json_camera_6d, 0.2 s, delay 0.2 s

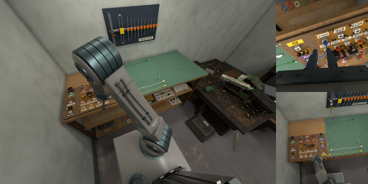R -271 54 775, -24 22 95, -96 9 -27, 23. Base. Camera 745, 0 -62 -78
{"arm": {"position": [-0.271, 0.054, 0.775], "rotation": [0.140, 0.972, -0.187, -0.960, 0.087, -0.268], "gripper": 0.023}, "base": [0.000, 0.000, 0.000]}

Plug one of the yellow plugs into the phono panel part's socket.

{"arm": {"position": [-0.237, 0.027, 0.764], "rotation": [-0.068, 0.902, -0.427, -0.961, -0.175, -0.216], "gripper": 0.023}, "base": [0.000, 0.000, 0.000]}
